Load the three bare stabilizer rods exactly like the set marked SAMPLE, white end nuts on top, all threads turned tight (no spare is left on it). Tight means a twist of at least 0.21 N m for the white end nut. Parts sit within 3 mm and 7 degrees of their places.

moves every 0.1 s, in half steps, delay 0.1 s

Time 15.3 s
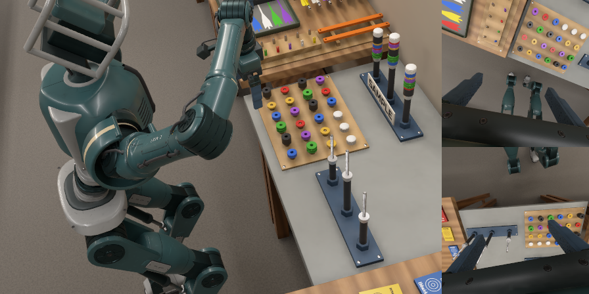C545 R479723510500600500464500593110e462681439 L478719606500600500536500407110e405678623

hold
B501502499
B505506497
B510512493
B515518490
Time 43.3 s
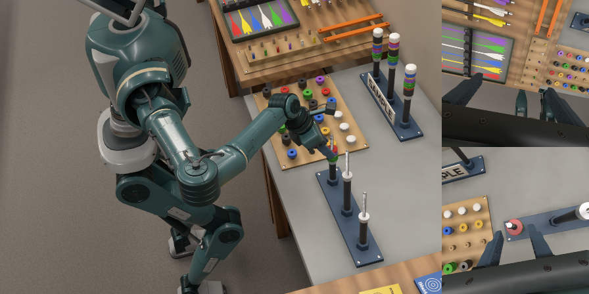C545 R524778508547588510522500402044e451724445 L504719670500600500521500402110e431683681

R441524532
R450544560e531490514
R456560580e566482528
R457566585
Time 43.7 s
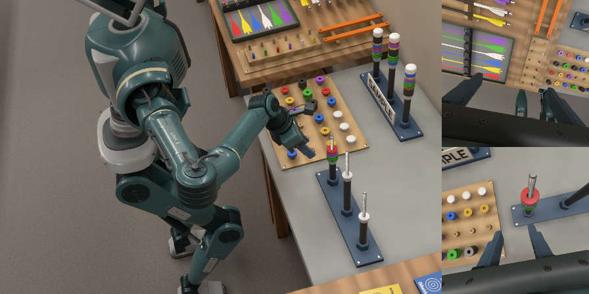C545 R513783514547588510521500402044e450724444 L504719670500600500521500402110e431683681

R458564581
R464554570
R475538552
R484524532
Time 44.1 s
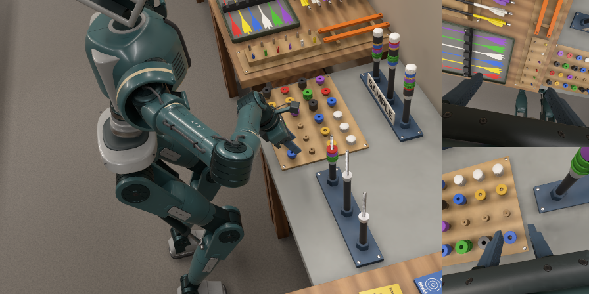C545 R504798533547588510522499402044e468724456 L504719670500600500521500402110e431683681

R492510514
hold
R500500500
hold
R500502500
R500512500
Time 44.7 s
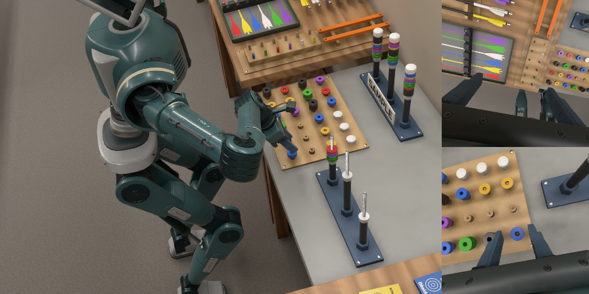C545 R502800535547588510522499402044e473725460 L504719670500600500521500402110e431683681

R498522500
R498536500e512508508
R500544500
R500536500
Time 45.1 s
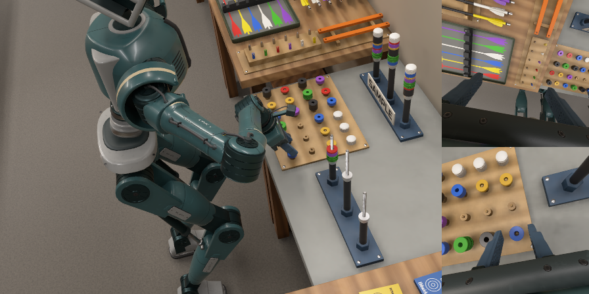C545 R502804535547588510522499402044e474727461 L504719670500600500521500402110e431683681

R500522500502502502500
hold
R500502500500500500500
hold
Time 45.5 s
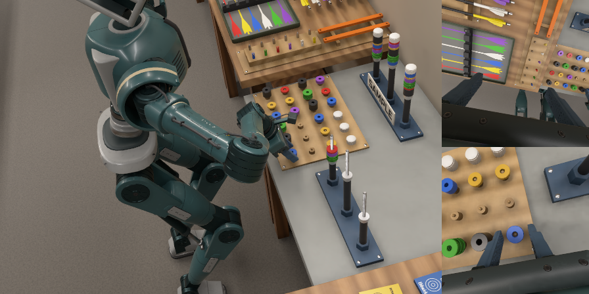C545 R502810535547588510521500402044e475729462 L504719670500600500521500402110e431683681

R498500500500500500473
hold
hold
hold
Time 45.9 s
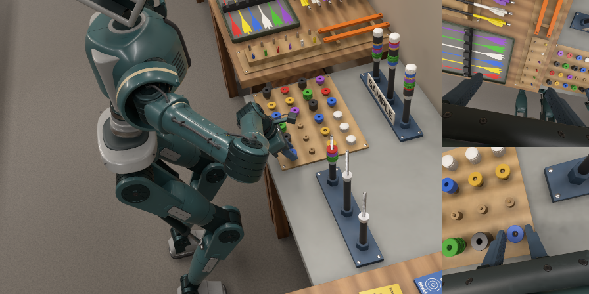C545 R502810535547588510521500402030e475729462 L504719670500600500521500402110e431683681

hold
hold
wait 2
R500486500
R502470498
